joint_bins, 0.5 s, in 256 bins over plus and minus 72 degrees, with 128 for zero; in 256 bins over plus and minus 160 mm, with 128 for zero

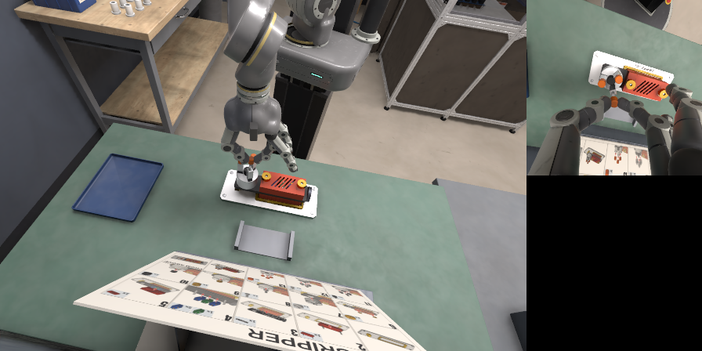R joints 38 26 51 128 -41 46 -100, 461 55 177, -2 3 -100, -52 85 3, 8, tips 0 -17 175, 30 94 176, 0 15 178, -30 99 175. Torso joints 863. Base. Camera 817 231 641, -56 -22 -80, -47 88 9

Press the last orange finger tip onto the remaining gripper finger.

126 130 125 129 126 125 131 0 128 128 128 128 128 128 128 128 128 128 128 128 128 128 128 128
